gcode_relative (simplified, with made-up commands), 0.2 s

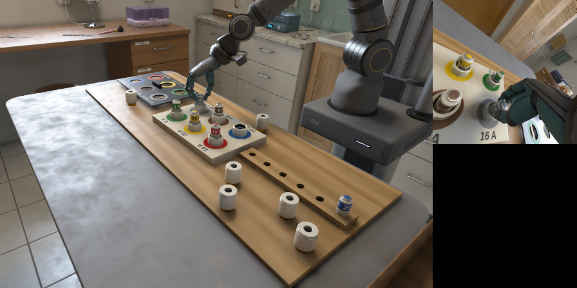R 461 -246 75, 2 1 -100, 85 -52 1, 14, tips 11 27 104, 20 54 105, 5 53 104. Base. Camera 938 408 408, -55 -66 -52, -78 62 4

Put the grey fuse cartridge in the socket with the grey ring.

G91 G1 X0.2 Y-0.1 Z1.8 A0.0 B0.0 C0.0 S14.9
M100 (thumb) -2.0 -12.7 3.6
M100 (index) 1.4 7.3 2.0
M100 (middle) 0.3 5.5 1.5
